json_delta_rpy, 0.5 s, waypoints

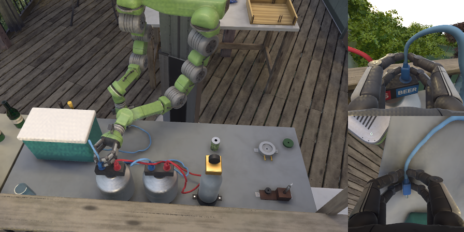R 404 -113 815, 15 13 -98, 71 68 20, 3, tips 18 -10 143, 18 8 143, -18 16 145, -18 -14 144. L 747 25 1070, 99 15 5, 15 -99 0, 4, tips 18 9 144, 18 -11 144, -18 -15 145, -18 14 145. Base. Camera 1093 540 2033, -56 -28 -78, -44 90 -1

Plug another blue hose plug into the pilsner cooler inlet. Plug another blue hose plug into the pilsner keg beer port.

{"right": {"position": {"x": 0.9, "y": -0.1, "z": -1.6}, "rotation": {"roll": 0.0, "pitch": 0.3, "yaw": 0.0}, "grip": 0.00, "thumb": {"thumb_x": 0.0, "thumb_y": 23.0, "thumb_z": -14.0}, "index": {"index_x": 0.0, "index_y": -32.2, "index_z": -21.5}, "middle": {"middle_x": 0.0, "middle_y": -41.1, "middle_z": -25.2}, "ring": {"ring_x": 0.0, "ring_y": 38.3, "ring_z": -23.8}}, "left": {"position": {"x": -0.1, "y": 0.1, "z": -33.4}, "rotation": {"roll": 0.2, "pitch": 1.8, "yaw": 0.0}, "grip": 0.00, "thumb": {"thumb_x": 0.1, "thumb_y": -25.4, "thumb_z": -15.3}, "index": {"index_x": 0.0, "index_y": 36.1, "index_z": -23.9}, "middle": {"middle_x": 0.0, "middle_y": 41.2, "middle_z": -26.5}, "ring": {"ring_x": 0.0, "ring_y": -40.8, "ring_z": -27.0}}, "base": {"forward": -0.1, "left": 0.0, "turn_left": 0.0}}
